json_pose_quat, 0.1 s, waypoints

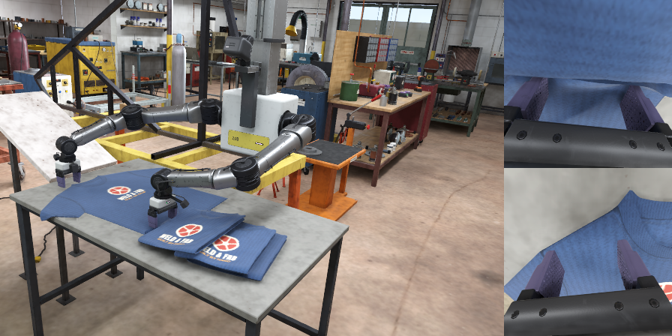R 492 -692 46, 0 0 -100, -100 -1 0, 70. L 492 -141 20, 0 0 -100, 100 -7 0, 94. Base. Camera 1614 826 762, -84 -44 -32, -48 87 7
{"right": {"position": [0.492, -0.692, 0.046], "rotation": [0.000, 0.712, -0.703, 0.001], "gripper": 0.070}, "left": {"position": [0.492, -0.141, 0.020], "rotation": [0.001, 0.733, 0.680, 0.001], "gripper": 0.094}, "base": [0.000, 0.000, 0.000]}

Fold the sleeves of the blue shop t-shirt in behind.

{"right": {"position": [0.493, -0.691, 0.024], "rotation": [0.000, 0.712, -0.703, 0.002]}, "left": {"position": [0.493, -0.142, 0.020], "rotation": [0.002, 0.735, 0.678, -0.001]}, "base": [0.000, 0.000, 0.001]}
